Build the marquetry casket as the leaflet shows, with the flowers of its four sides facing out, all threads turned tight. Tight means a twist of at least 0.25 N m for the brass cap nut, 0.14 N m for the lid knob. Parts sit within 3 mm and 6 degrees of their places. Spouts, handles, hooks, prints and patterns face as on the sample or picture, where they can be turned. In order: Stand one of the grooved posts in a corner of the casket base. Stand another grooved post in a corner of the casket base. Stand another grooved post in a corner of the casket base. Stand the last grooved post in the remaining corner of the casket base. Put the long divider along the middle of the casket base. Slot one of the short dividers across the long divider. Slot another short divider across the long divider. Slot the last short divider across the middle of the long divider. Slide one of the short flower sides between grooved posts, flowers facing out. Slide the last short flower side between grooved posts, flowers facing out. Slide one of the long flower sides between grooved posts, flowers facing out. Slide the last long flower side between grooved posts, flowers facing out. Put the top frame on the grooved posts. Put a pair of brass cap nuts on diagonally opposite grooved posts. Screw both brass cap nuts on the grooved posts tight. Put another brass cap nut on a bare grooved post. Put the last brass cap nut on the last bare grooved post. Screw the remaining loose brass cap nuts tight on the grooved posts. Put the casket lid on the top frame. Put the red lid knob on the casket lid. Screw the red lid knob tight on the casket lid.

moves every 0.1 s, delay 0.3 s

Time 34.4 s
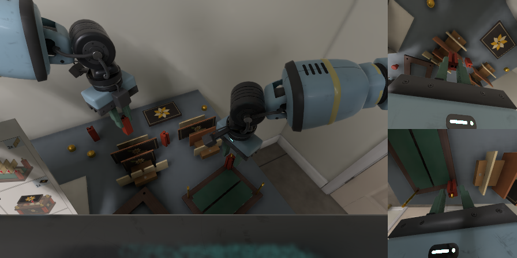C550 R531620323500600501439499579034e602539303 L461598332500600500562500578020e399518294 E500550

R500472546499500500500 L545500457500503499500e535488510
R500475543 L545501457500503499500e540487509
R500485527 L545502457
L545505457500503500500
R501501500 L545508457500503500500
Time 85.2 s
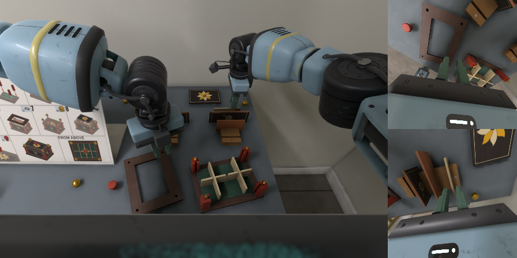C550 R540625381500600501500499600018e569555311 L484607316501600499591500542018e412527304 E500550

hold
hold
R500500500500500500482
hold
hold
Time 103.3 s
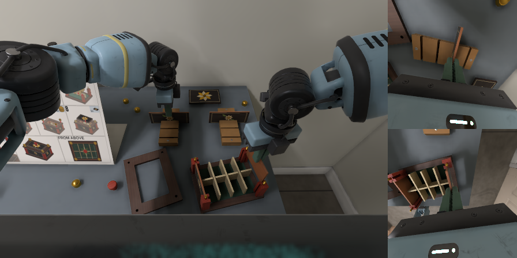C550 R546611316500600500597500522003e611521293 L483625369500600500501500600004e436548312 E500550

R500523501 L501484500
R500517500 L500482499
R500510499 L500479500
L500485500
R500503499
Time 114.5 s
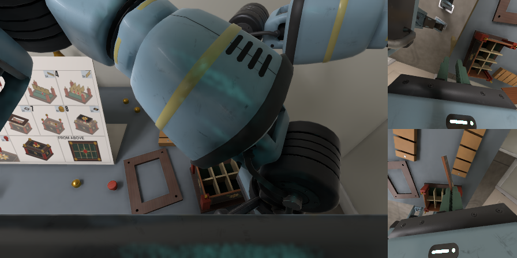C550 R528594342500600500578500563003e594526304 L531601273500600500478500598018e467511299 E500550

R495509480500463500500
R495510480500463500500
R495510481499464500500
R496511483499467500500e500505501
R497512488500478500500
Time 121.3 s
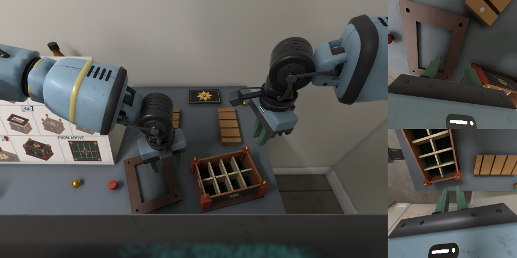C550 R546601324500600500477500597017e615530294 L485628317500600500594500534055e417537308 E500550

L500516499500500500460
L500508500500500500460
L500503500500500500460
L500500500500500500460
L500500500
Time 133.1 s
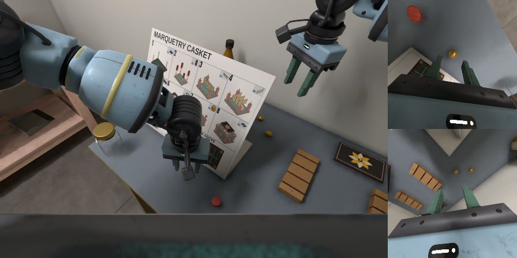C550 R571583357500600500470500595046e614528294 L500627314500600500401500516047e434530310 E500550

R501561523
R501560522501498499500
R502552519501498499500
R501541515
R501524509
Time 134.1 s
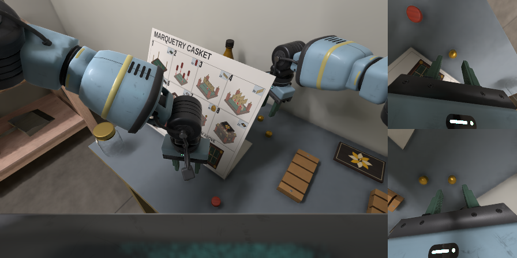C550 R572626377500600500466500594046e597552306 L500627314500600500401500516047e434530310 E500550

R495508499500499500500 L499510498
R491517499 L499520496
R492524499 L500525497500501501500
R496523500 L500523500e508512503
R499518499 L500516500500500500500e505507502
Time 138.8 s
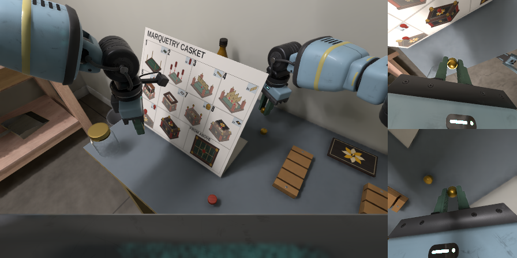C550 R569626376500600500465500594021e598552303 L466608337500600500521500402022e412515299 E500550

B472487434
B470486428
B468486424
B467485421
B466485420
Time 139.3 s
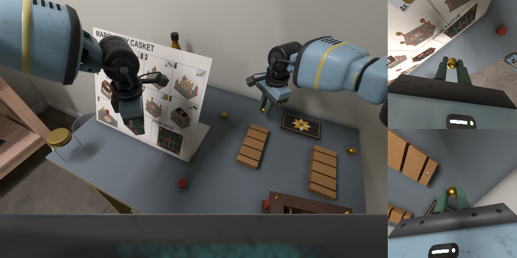C550 R569626376500600500465500594021e600552301 L466608337500600500521500402022e413515300 E500550

B466485420
B467485421
B469485424
B470486428
R499500500 B472487433
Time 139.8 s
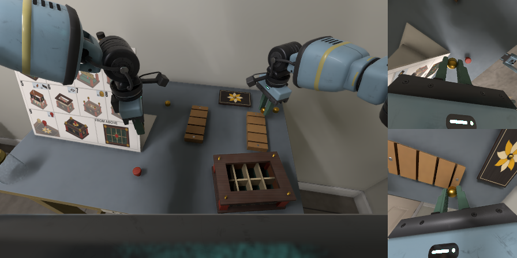C550 R569626376500600500465500594021e599552301 L466608337500600500521500402022e413515300 E500550

B475488440
B478490448
B482491456
B486493465
B490495475
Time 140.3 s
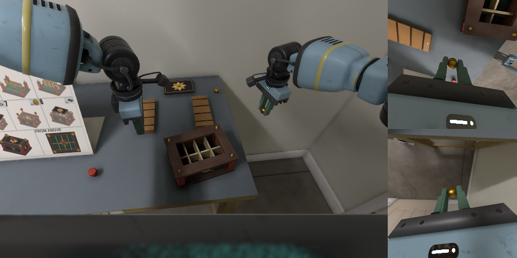C550 R568626376500600500465500594021e598552303 L466608337500600500521500402022e411515300 E500550

B494497485
hold
hold
hold
hold
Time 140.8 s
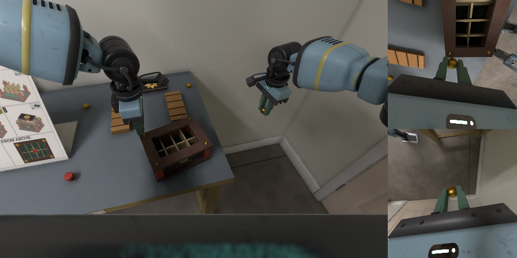C550 R569626376500600500465500594021e596552306 L466608337500600500521500402022e410515299 E500550

hold
R484484487500498500500 L501510500
R467469475500496500500 L501520502500499500500
R459466469500495500500 L500517501
R457475466499496500500 L500508500
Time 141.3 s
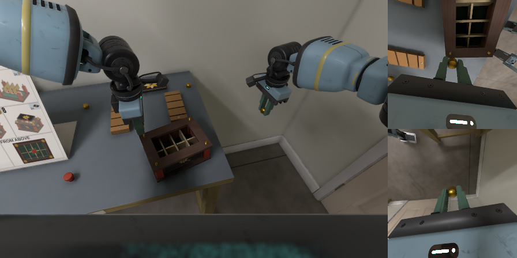C550 R568626375500600500465500594021e598550306 L466608337500600500521500402022e410516300 E500550

R454484464499496500500 L500502500
R452492462499495500500
R451497462499495500500
R451499462500495501500e483493506
R451500462500495501500
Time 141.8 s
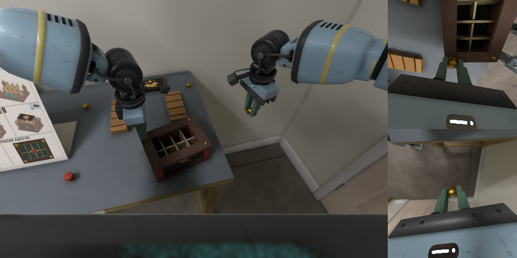C550 R545612358500600500457500590021e598541305 L467614337500600500521500402022e411518301 E500550

R452500463500496500500
R458502467499496500500
R467504474
R481503485
R494501495500499500500
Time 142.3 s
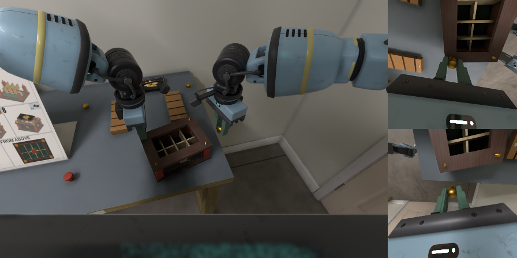C550 R519612338500600500449500586021e587539309 L467614337500600500521500402022e411518301 E500550

hold
hold
R501502503500500501500 L500502502
R501503505 L499504504
R501505504 L500505504
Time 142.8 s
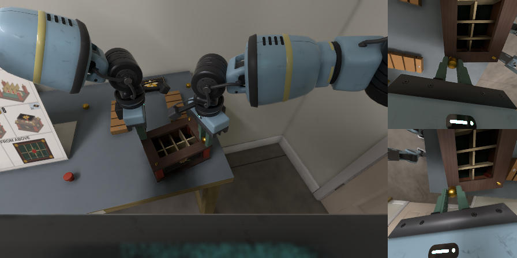C550 R512613332500600500447500585021e583539309 L467614337500600500521500402022e411518301 E500550

R501505502 L501505502
R501505500 L501505501
R501504500 L501505500
R500504500 L500504500
R500505500 L500505500
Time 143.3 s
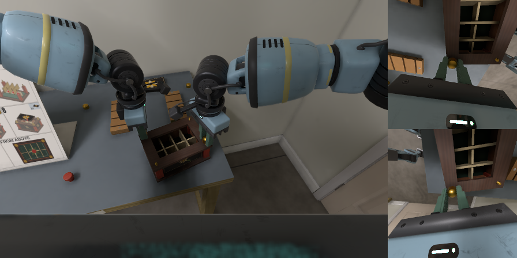C550 R512615334500600500447500585021e584541309 L467616338500600500521500402022e412520302 E500550

L500505500
L500501500
hold
hold
hold
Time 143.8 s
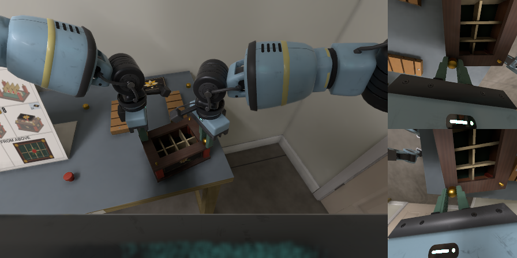C550 R513617334500600500447500585021e584542310 L467618339500600500521500402022e412521303 E500550

R500501500500525500500 L500502500500524500500
R501501500500549500500e499496500 L500502499500548500500e488517501
R501501500500558500500 L500502499500558500500
R500502500500559499500 L500502500500560500500
R500502500499560500500 L500502500500560500500
R500502500499560500500e498496500 L500502500500560500500
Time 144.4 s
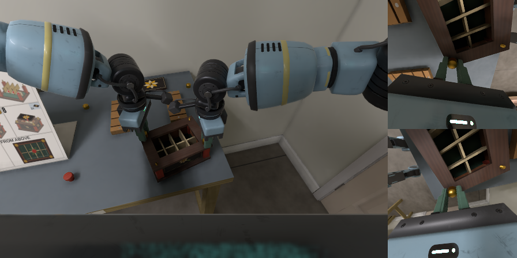C550 R513617334500600500501500600021e584541310 L467618339500600500467500406022e409526303 E500550

R500502500499560499500 L500502500500560500500
R500502500499560500500 L500502500500560501500
R501502500500560500500 L500502500499560501500e498505501
R501502501499560499500 L500502500499560501500
R501502501499560500500e497495500 L500502500500560501500
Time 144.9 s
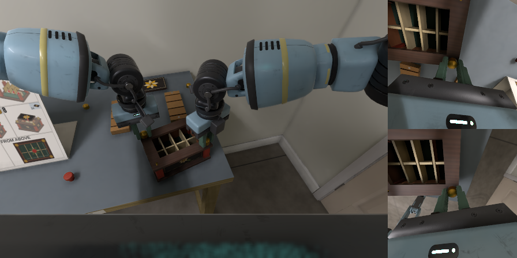C550 R513617334500600500590500545021e583539310 L467618339501600500401501487022e406530303 E500550

R501502501500560500500 L500502500500560501500
R501502501500560499500 L500502500500560501500
R501502501500560499500 L500502500500560501500e500503501
R501502501500560500500 L500502500500560501500
R501502500499556500510 L500503500500556501510
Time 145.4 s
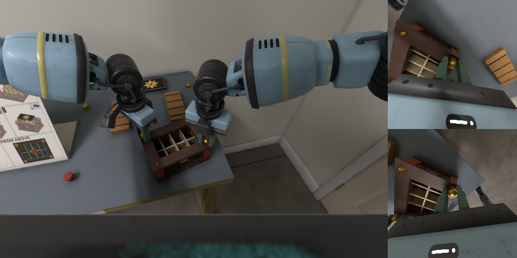C550 R513617334500600500580500440021e582537310 L466618339501600500444500583022e404533302 E500550

R501502500499535499500 L500503500500536501509
R501502500499513499500
L500500500
hold
hold
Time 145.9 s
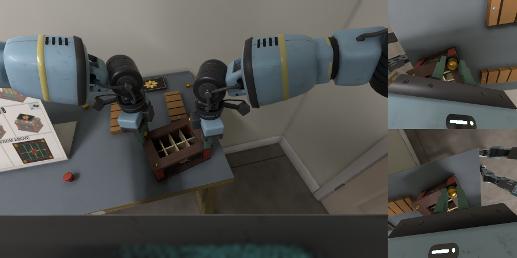C550 R512617333500600500518500402021e581535309 L466618338500600500516500599031e404535302 E500550

hold
R500500500500500500500
R500500500500496500500 L500500500500496500500
R500499500500476500500e500499499 L501500500500476500500e503496500
R500499500500454500500 L501500500500454500500
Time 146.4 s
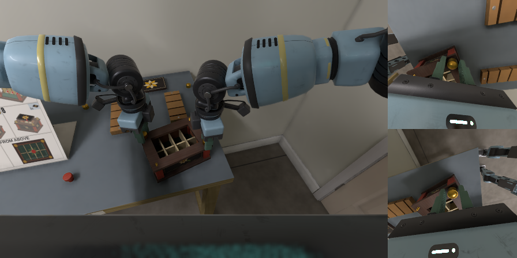C550 R513617333500600500518500402031e581535309 L466618338500600500515500599031e404535302 E500550

R500499500500443501500 L501499500500443500500
R500501499500441501500 L500500500500441500500
R500499500500441500500 L500499501501441500500e502493500
R500499500500441500500 L500499500501441500500
R499500500500441500500e501502500 L500499499500441500500
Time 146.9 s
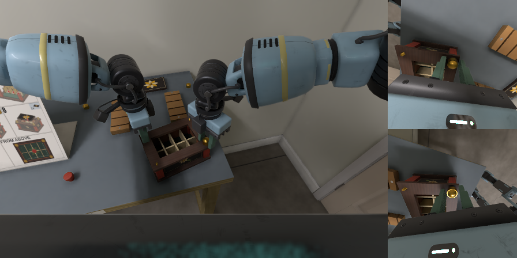C550 R513617334500600500582500443031e582537310 L467618338500600500441500581031e405533303 E500550

R500499500500441500500 L500499500500441500500
R500499500500441500500 L500499501501441500500e503492500
R500500500500441501500 L500500500501441500500
R500499500500441501500 L500499499500441500500
R500498500500441500500e500500499 L500498500500441499500e504492499
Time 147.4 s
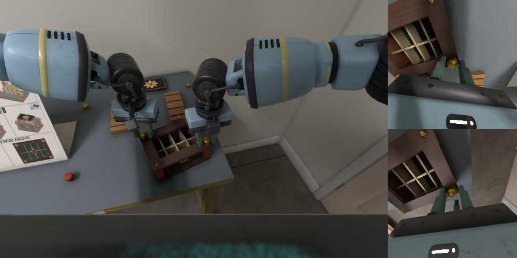C550 R513616333500600500588500547031e583539310 L467617338500600500401500484031e406529302 E500550

R500500500500440500500 L500499500500441500500
R500500500500440500500 L500499500500441500500
R500500500500441500500 L500501500500441500500
R500499500500445500488 L500499500501445500488
R500499500500465500500 L500499500500465500500e504492500
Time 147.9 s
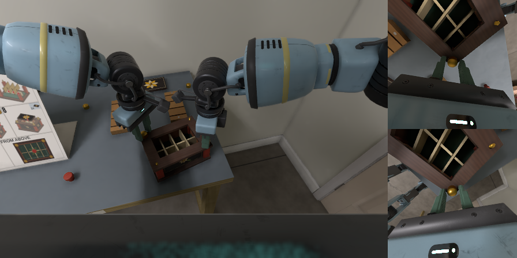C550 R513616334500600500497500600031e583541310 L467617339500600500469500405031e408526302 E500550

Re500498500 L500500500500487500500
hold
R500500500500504500500 L500500500500504500500
R500500500500524500500 L500501500500525500500
R500500500500547500500 L500501500500547500500
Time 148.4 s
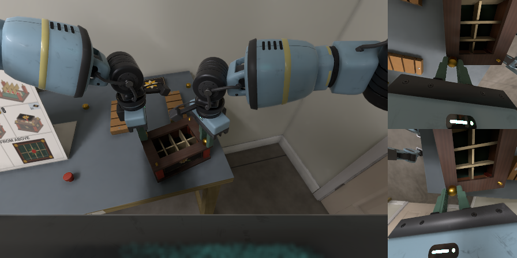C550 R513616333500600500447500585022e584541310 L467617338500600500522500402022e410523302 E500550

R500500500500557500500 L500501500499557500500
R500500500500559500500e499495500 L500501500499559500500
R500500500500559500500 L500501500500559500500
R500500501500559500500 L500501500500559500500e497506500
R500500501500559500500 L500501500500559500500
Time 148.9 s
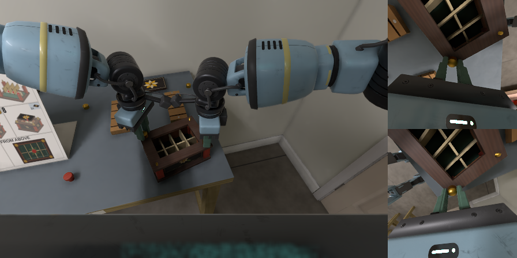C550 R513616333500600500523500597022e583540310 L467617338500600500446500416022e407527302 E500550

R500500501500559500500 L500501500500559500500
R500500500500559500500e498494500 L500501500500559501500
R500500500500560500500 L500501500499559501500
R500500500500560499500 L500501500499559500500e499504500
R500500500500559499500 L500501500500559500500
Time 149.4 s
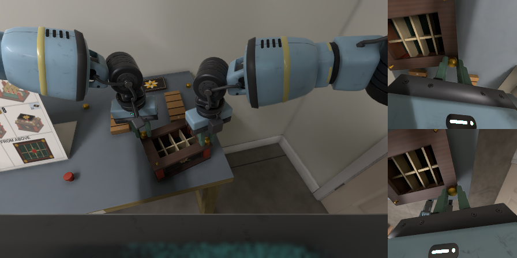C550 R513616334500600500597500524022e583538310 L467617339500600500400500509022e405530302 E500550

R500500500500559500500 L500501500500560500500
R500500500500559500500 L500501500499560500500
R501500500499559500500e497493500 L500501500499559500500e498504500
R501500500499555500500 L500501500500555500500
R501500500500535499500 L500501500500535500500
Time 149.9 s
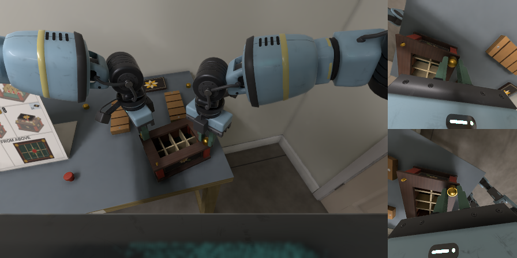C550 R513616334500600500565500424022e582536310 L467617339500600500464500593022e404533302 E500550

R501500500500513499500
hold
hold
R501500500500500500510 L500501500500500500510
R501500500500500500509 L500501500500500500509
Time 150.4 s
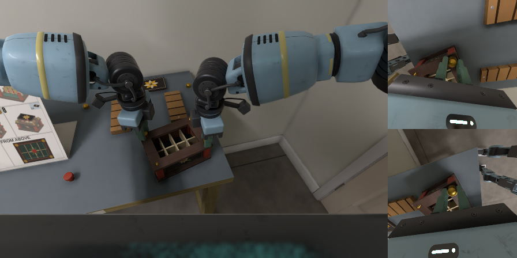C550 R513616334500600500517500401022e581534309 L467617339500600500516500599022e404534302 E500550

hold
hold
R499500500500495500500 L500500500500496500500
R499500500500475500500 L500500500500475500500
R500501500500454500500 L500500500500453500500e502495501
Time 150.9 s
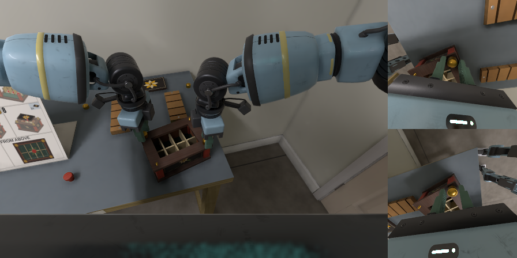C550 R513616334500600500517500401031e581534309 L467617339500600500516500599031e404534302 E500550

R501500500500443500500 L500500500500443500500
R500500500500441500500 L500500500500442500500
R500499500500441500500 L500499500501441500500e503493499
R500501500500441500500 L500500500501441500500
R500500500500441501500 L500499500500441500500
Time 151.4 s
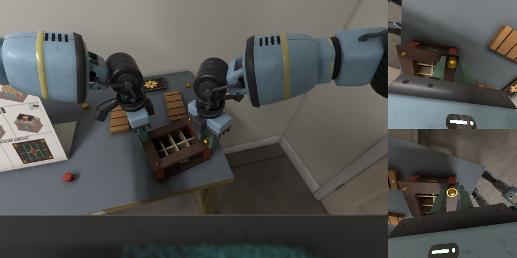C550 R513615333500600500582500443031e582536309 L466617338500600500441500581031e404533302 E500550

R500501500500441500500 L500501500500441499500e503494500
R500500500500441500500 L500500500501441500500
R499499500500440500500e500501500 L500499500500441500500
R500500500500441501500 L500500500500441500500
R500500500500441501500 L500500500500441500500
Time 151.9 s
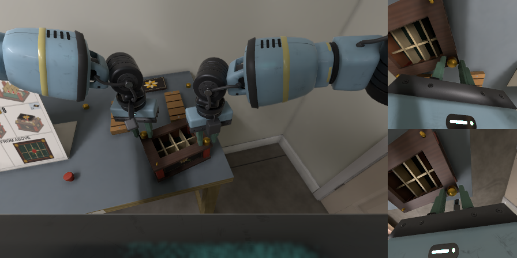C550 R513616334500600500588500547031e583539310 L467617339500600501401500484031e406529302 E500550

R500500500500441500500 L500500500500441500500
R500500500500441500500e500501501 L500500500500440500500e505491500
R500500500500441500500 L500499500501441500500
R500500500500445500488 L500499500501445500488
R500500500500465500500 L500499500500465500500
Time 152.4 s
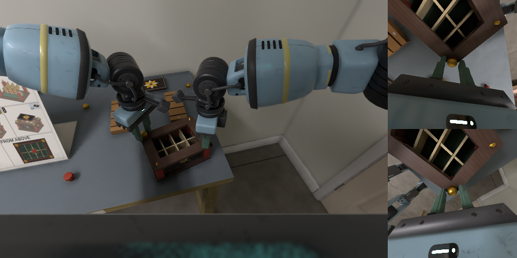C550 R513616334500600500498500600031e583540310 L466617338500600500470500405031e408526302 E500550

R500500500500487500500 L500500500500487500500
hold
R500500500500504500500 L500501500500504500500
R500500500500525500500 L500501500500525500500
R500500500500547500500 L500501500499547500500
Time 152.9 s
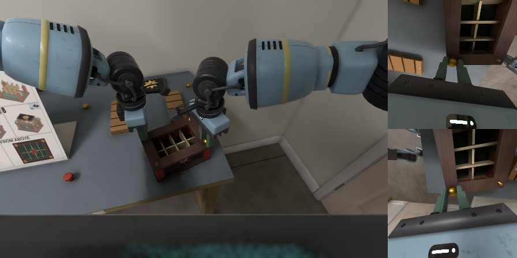C550 R513616333500600500447500585022e584541310 L467617338500600500522500402022e409523302 E500550

R500500500500557500500e499495500 L500501500499557500500e496507500
R500500500500559500500 L500501500500559500500
R500500500500559500500 L500501500500559500500
R500500500500559500500 L500501500500559500500
R500501500500559500500e498495500 L500501500500559500500e497506500
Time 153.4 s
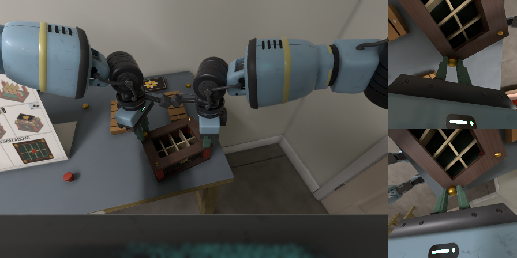C550 R513616333500600500523500597022e583540310 L467617338500600500446500416022e407526302 E500550

R500501500500559499500 L500502500500560500500
R500500500500559499500 L500502500499560501500
R500500500500559500500 L500502500499559501500e498505500
R500500500500560500500 L500501500500559500500
R500500500500560499500 L500501500500559500500
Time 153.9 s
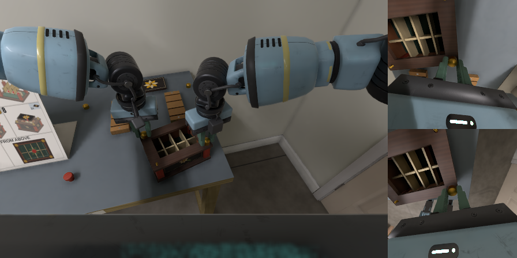C550 R513616334500600500597500524022e583538310 L467617339500600500401500510022e405530302 E500550

R500500500500559499500e497493500 L499502500499559500500e498505500
R500500500500559500500 L499502500499559500500
R500500500500559500500 L499502500500559500500
R500500500500555500500 L499502500500555500500
R500500500500535500500 L499501500500535500500
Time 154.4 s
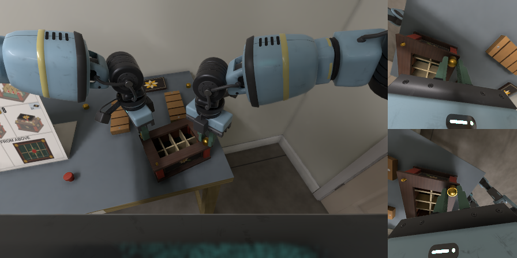C550 R513616334500600500565500424022e582535309 L467617339500600500464500593022e404533302 E500550

R500500500499513500500
L499501500500502500500
hold
hold
hold
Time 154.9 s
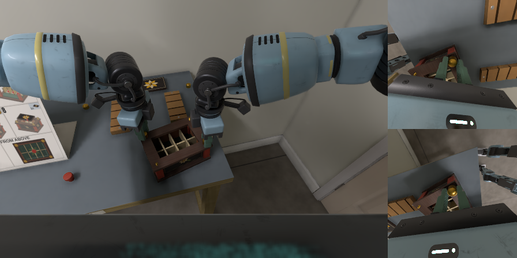C550 R512616334500600500517500401022e581535309 L467617339501600501516499599022e403535302 E500550

hold
hold
R499500500
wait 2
R499500500500500500509 L500501500499500501509
hold
L500501500500500500500
hold
R500500500500487500500 L500500500500486500500e501495500
R500500500500464500500e500500500 L500500500500463500500
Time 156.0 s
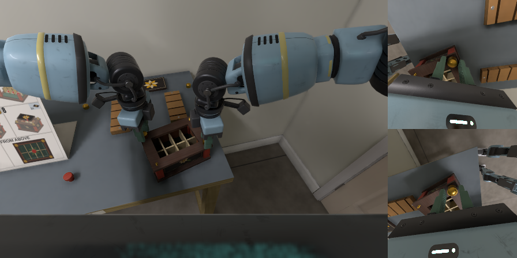C550 R512616333500600500518500402031e581535309 L466617338500600500516500599031e404535302 E500550

R501500500500447500500 L500500500500447500500
R500499500500441500500 L500499500501442500500
R500501499500441500500 L500500500501441500500
R500501500500441501500 L501500500501441500500e503494500
R500500501500441501500 L501500500500441500500
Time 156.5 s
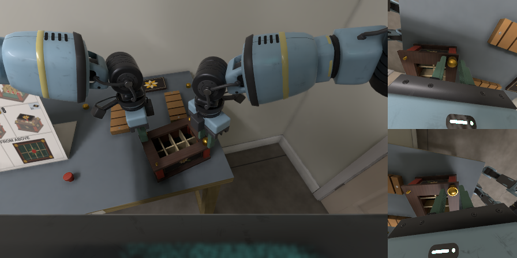C550 R512616333500600500576500435031e582536309 L466617338500600500450500587031e404533302 E500550

R500500500500441500500 L500500500500441500500
R500501500500441500500e500502500 L499500500500441500500e503493500
R500500500500441500500 L500500500501441500500
R500499500500441501500 L501499500501441500500
R500500500500441501500 L500500500500441499500
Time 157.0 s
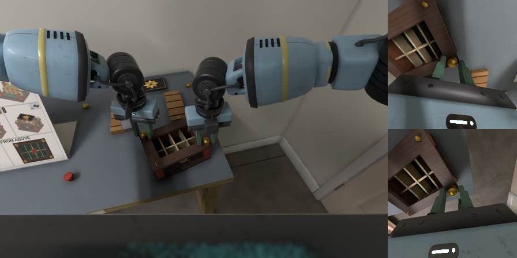C550 R512616334500600499593500537031e582539310 L466617339500600500400500495031e406530302 E500550

R500500501500441500500 L500500500500441499500e504492500
R500500500500441500500 L499500500500441500500
R500500499500441501500 L500500500500441500500
R500500500500440501500e501500500 L500499500500440500500
R500500500500454500488 L501500500500454500488
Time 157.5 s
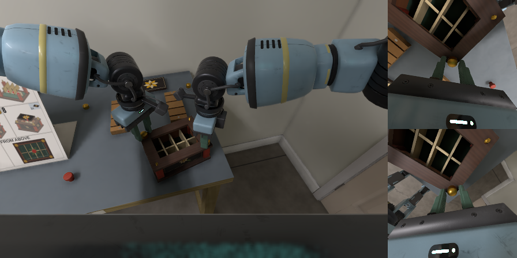C550 R512616334500600500509500600031e583541310 L466617338500600500459500409031e408526302 E500550

R500500500500477500500 L500500500500478500500
R500500500 L499500500500494500500
hold
R500500500500514500500 L499500500500513500500
R500501500500537500500 L499500500500537500500
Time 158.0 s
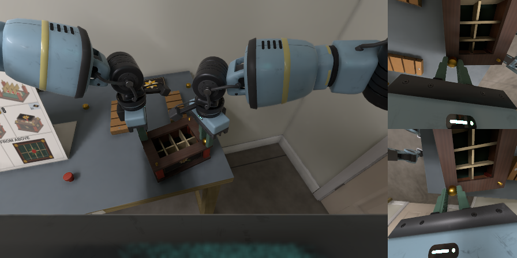C550 R512616333500600499447500585022e583541310 L467617338500600500522500402023e409524302 E500550

R500501500500553499500 L499500500500553500500
R500501500500558499500 L499500500500558501500e497505500
R500501500500559500500 L499501500500559501500
R500501500500560500500e499495500 L500501500500560501500
R500501500500560499500 L500501500499559500500
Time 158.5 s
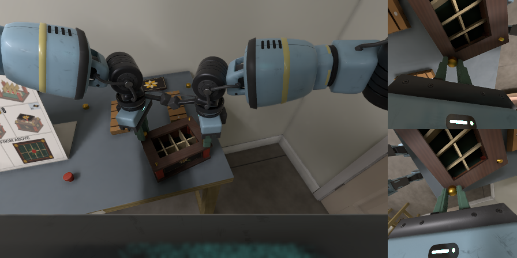C550 R512616334500600500512500599022e583541310 L467617338500600500456500410023e407527302 E500550

R500501499500559499500 L500501500499559500500
R500501499500559500500 L500501500500559500500e498504500
R500501499500559500500 L500501500500559500500
R500501499500559500500 L500501500500559500500
R500501499500559499500e497494500 L500501500500560500500
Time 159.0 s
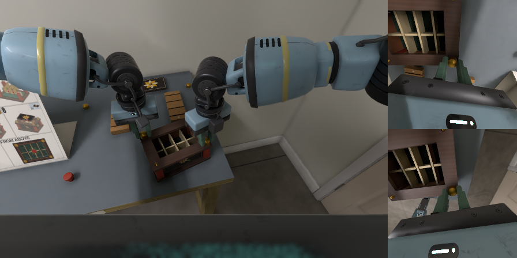C550 R512616334500600500594500534022e583538309 L466617338500600500400500499023e405530302 E500550

R500501499499559499500 L501501500500560501500
R500501500499559500500 L501501500500559501500e500503501
R500501500500559500500 L501501500500559500500
R500501500500559500500e496493499 L501501500499559500500
R500501500500546500500 L501501500499546500500
